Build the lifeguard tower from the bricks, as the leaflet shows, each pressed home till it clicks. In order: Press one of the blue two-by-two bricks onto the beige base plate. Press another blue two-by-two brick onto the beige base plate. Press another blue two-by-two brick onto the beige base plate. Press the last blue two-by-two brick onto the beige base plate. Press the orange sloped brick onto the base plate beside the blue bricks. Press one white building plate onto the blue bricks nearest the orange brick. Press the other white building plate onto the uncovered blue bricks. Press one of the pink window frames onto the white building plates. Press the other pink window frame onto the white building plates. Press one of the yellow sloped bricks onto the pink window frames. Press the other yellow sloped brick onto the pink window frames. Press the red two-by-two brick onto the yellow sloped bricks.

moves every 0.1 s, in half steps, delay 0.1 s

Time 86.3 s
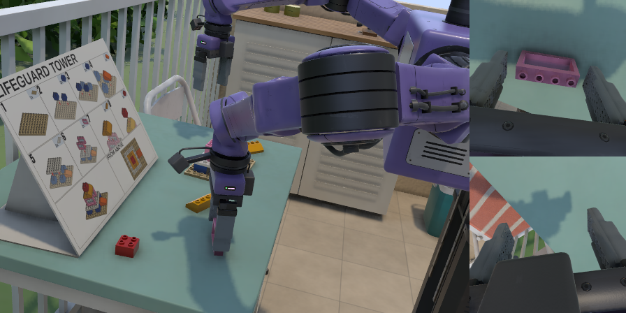C524 R498592567500600500438500421086e576524596 L511623442500600500489500599086e533532370

hold
L500502500
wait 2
L500502500500500500460
L500502500500500500460
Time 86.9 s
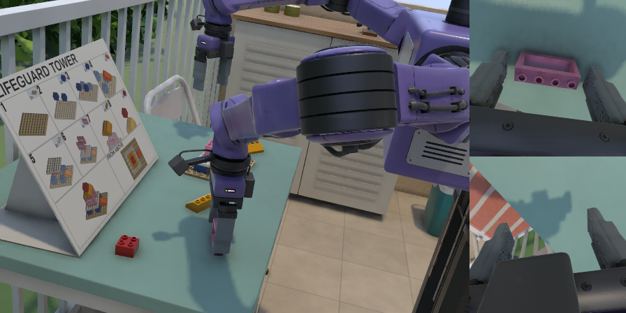C524 R498592567500600500438500421086e576524596 L511623442500600500489500599074e533532370

L500502500500500500460
L500502500500500500490
L500502500500500500490
L500502500500500500490
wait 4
L500486508
L502470521
L504458555
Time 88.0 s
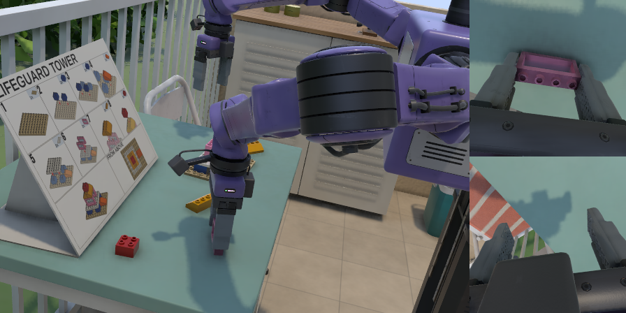C524 R498592567500600500438500421086e576524596 L511622443500600500489500599063e533531370

L505460586500504500500e453468564
L506466614500514500500e437470593
L509474627500522500500e436476605
L510480631502528501500
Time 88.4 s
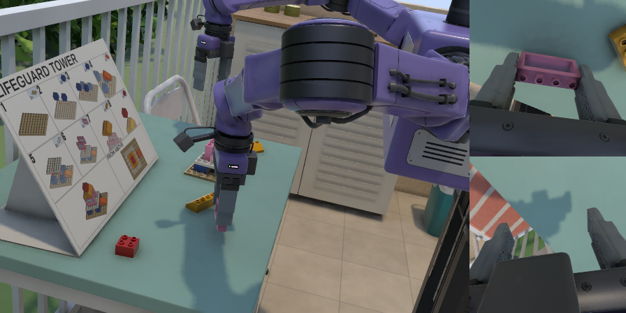C524 R498592567500600500438500421086e576524596 L512616454500600499491501600063e527527379

L509484633502532501500
L509484633502532501500
L508484635502532501500e469498622
L508484635502532501500e477502620
